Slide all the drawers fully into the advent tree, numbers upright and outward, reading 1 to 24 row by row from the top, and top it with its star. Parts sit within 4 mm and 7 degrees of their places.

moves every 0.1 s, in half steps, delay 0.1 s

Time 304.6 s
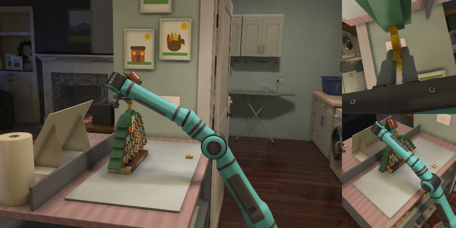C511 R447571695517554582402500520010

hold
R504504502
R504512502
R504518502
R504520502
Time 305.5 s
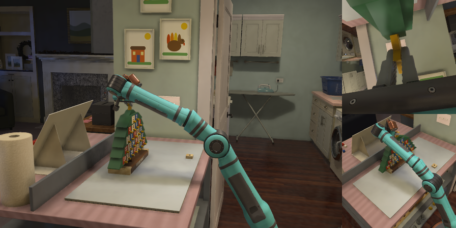C511 R447574695517554583402499520010

hold
R504504502
R504500502498502498524
hold
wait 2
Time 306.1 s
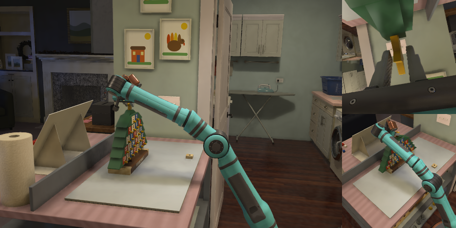C511 R447575695518554582402500521034

R504494498
R500492492
R500488484
R500478468
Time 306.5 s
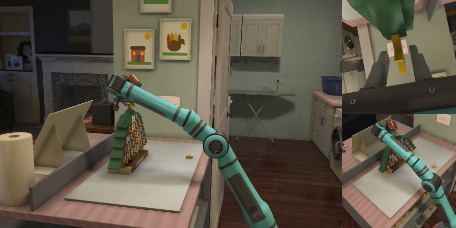C511 R447574695518554582402500521034

R504468454500500500510
R520460438
R538458430500500500517
R562460430
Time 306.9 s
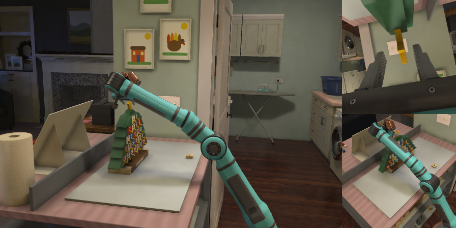C511 R447569686518554582402501521053

R574464438500500502504
R568476456
R552484470
R530492486
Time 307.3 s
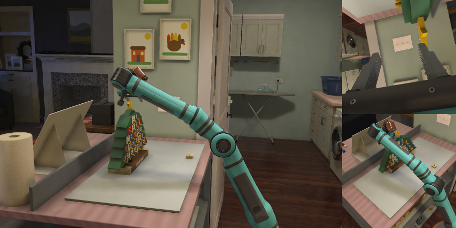C511 R457564677517554582402500521060

hold
hold
hold
hold
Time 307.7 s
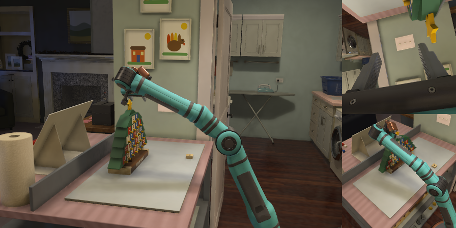C511 R460563675517554582402500521060

hold
hold
hold
hold
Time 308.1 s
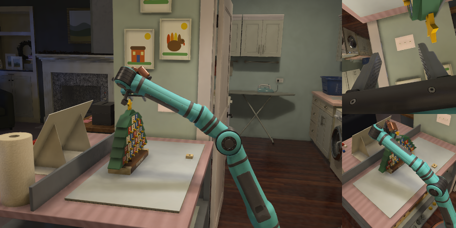C511 R460563675517554582402500521060

hold
hold
hold
hold
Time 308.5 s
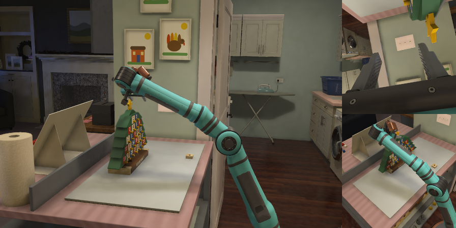C511 R460563675517554582402500521060

done
